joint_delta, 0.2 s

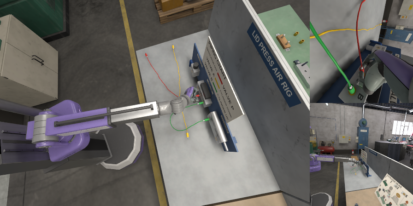R joints 17 84 223 41 -46 -133, 887 -170 82, 72 -36 -59, 28 93 -23, 0, tips 18 38 103, 19 61 105, 7 33 70, -8 28 63, -17 31 55. Torso joints 691. Base. Camera 628 -396 980, 0 34 -94, 88 -44 -16

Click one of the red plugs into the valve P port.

R500500506500501500500t502513492i501490495m500500500r500500499l501500501 B500500500
